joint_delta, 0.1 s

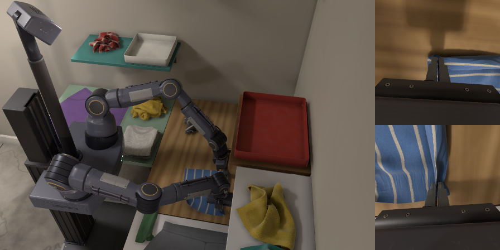R joints 8 96 58 38 -82 71 -55, 656 -46 767, 3 10 -99, 100 -5 2, 2. L joints 7 76 15 59 -53 41 28, 668 157 780, 24 -1 -97, -6 -100 0, 2. Torso joints 568. Base. Camera 681 -927 2154, -13 70 -70, 99 16 -2

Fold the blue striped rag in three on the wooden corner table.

R513475487557485485539502 L499489501509502504500502 B500500500
